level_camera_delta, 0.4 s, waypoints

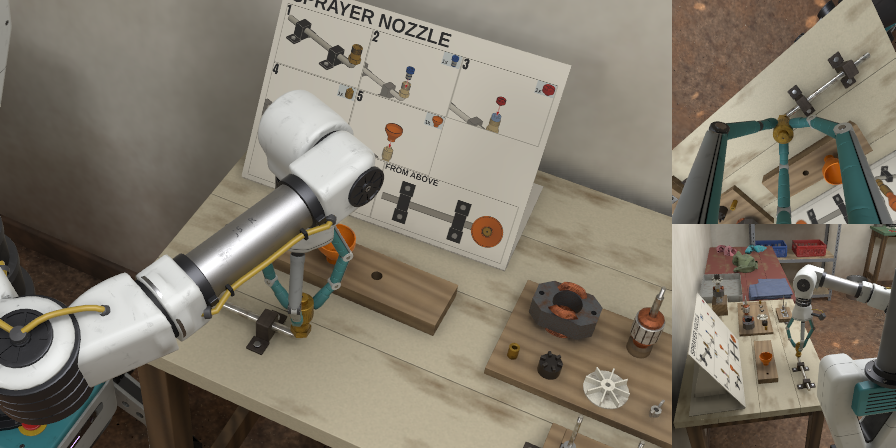R 0 1038 836, 0 100 0, 8 0 100, 23, tips 0 -17 199, 14 7 198, -19 11 198. Camera 1123, 3 73 69, 100 -5 0

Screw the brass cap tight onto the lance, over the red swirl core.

R503502501501521499502t500499500i500501500m499500500
